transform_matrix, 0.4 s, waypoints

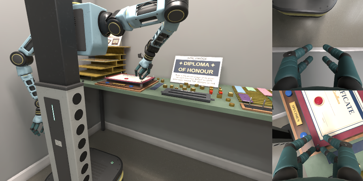R 318 -264 892, 20 42 -88, 90 -43 0, 27, tips 18 -22 131, 19 22 131, -19 15 131, -19 -14 131. L -40 358 483, -19 0 -98, -98 0 19, 25, tips 18 21 131, 19 -21 131, -19 -21 131, -19 21 131. Base. Camera -582 -608 1074, 88 37 -29, 39 -92 2
right matrix: 0.378 0.905 0.196 0.318 0.799 -0.426 0.424 -0.264 0.467 -0.003 -0.884 0.892; gripper: 0.027; thumb: 0.018 -0.022 0.131; index: 0.019 0.022 0.131; middle: -0.019 0.015 0.131; ring: -0.019 -0.014 0.131
left matrix: -0.003 -0.982 -0.189 -0.040 -1.000 0.003 0.000 0.358 0.000 0.189 -0.982 0.483; gripper: 0.025; thumb: 0.018 0.021 0.131; index: 0.019 -0.021 0.131; middle: -0.019 -0.021 0.131; ring: -0.019 0.021 0.131
base: 0.000 0.000 0.000

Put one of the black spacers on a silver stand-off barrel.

right matrix: 0.379 0.904 0.198 0.321 0.799 -0.427 0.424 -0.258 0.467 -0.003 -0.884 0.883; index: 0.019 0.021 0.131; middle: -0.019 0.009 0.130; ring: -0.019 -0.008 0.129
left matrix: -0.003 -0.982 -0.190 -0.040 -1.000 0.003 0.000 0.358 0.001 0.190 -0.982 0.484; gripper: 0.026; index: 0.019 -0.021 0.132
